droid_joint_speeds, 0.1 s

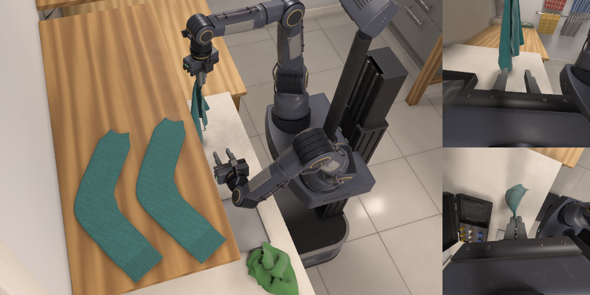R joints -57 22 -48 71 -3 98 79, 436 -151 341, -1 0 -100, -93 -37 0, 2. L joints -6 33 -14 116 73 68 -148, 411 23 140, 4 -97 -26, -100 -4 0, 36. Torso joints 463. Base. Camera 724 866 1466, -20 -54 -82, -95 30 3

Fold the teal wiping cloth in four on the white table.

[-0.04, -0.04, 0.00, 0.04, -0.02, 0.00, 0.03, 1.00, -0.02, 0.09, 0.06, -0.01, 0.07, -0.02, -0.06, 0.67, 0.000, 0.000, 0.000, 0.00]
